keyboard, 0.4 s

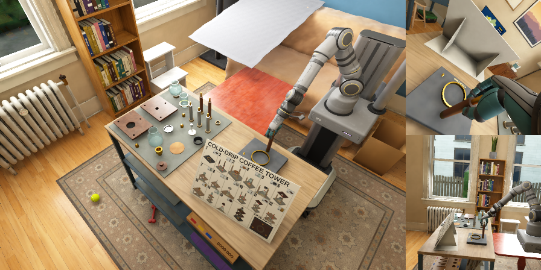R 339 912 786, 0 100 0, -81 0 -58, 13, tips 12 24 105, 18 51 105, 3 48 104. Base. Camera 1063, -1 75 66, 100 1 0

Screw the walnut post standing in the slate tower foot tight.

> a1 r1 k1 e34 x12 thumb 1 4 -1 index 0 -2 -1 middle 0 -2 -1
